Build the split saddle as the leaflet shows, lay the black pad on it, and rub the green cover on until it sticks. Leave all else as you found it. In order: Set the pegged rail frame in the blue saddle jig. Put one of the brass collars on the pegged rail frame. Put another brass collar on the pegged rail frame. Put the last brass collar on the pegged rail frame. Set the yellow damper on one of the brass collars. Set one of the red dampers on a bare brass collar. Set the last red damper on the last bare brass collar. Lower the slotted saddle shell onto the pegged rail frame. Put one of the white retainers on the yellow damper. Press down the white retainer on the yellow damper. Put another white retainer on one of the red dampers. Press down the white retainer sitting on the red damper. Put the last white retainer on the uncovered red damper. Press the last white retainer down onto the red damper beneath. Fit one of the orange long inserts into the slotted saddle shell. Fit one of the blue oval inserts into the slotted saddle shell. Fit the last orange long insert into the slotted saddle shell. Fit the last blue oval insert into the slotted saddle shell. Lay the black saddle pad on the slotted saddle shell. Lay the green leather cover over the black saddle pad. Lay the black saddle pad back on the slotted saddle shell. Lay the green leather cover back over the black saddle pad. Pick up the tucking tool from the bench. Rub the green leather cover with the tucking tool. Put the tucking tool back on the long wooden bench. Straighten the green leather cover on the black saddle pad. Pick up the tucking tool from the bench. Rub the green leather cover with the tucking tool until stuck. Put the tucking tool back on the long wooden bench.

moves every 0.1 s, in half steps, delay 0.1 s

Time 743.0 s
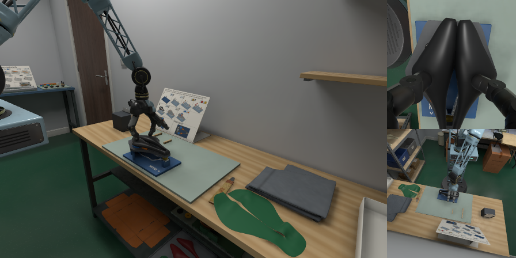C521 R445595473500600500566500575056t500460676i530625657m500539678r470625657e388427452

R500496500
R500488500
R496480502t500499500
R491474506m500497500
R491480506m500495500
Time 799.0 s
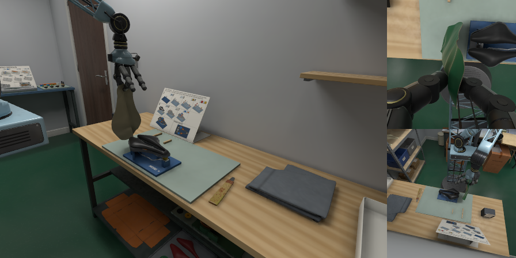C521 R417543496499600500576501435000t500483677i530625657m500506675r470624657e329421443

hold
Ri500493506r500491508
Ri500486511r500486511
Ri500486511r500487510
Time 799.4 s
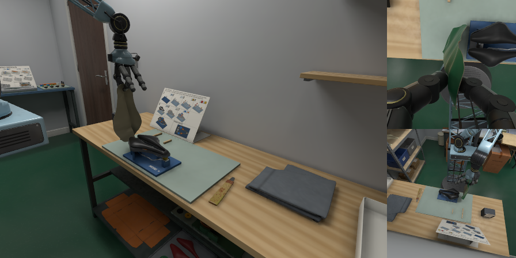C521 R417543496499600500576501435000t500483677i530621660m500506675r470621661e329421443

Ri500485510r500486510
Ri500484509r500485509
Ri500484509r500484509
Ri500484508r500484508
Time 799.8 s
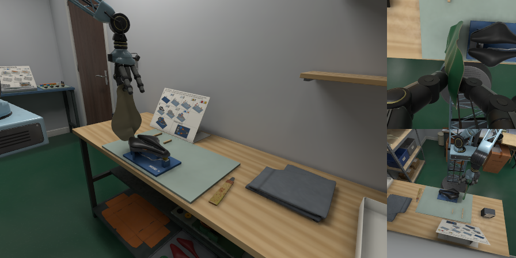C521 R417543496499600500576501435000t500483677i530601674m500506675r470598676e329421443

Ri500483507r500483507
Ri500483506r500483506
Ri500483505r500483506
Ri500483504r500482504
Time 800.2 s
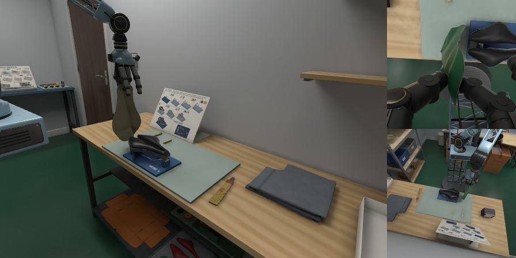C521 R417543496499600500576501435000t500483677i530581682m500506675r470578685e329421443

Ri500483504r500482504
Ri500488502r500488502
Ri500506497r500507498
Ri500487501r500501499
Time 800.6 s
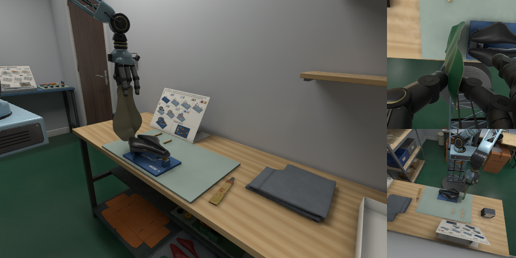C521 R417543496499600500576501435000t500483677i530563686m500506675r470559689e329421443

Ri500482501r500482501
Ri500482501r500482502
Ri500482500r500482501
Ri500483499r500482500
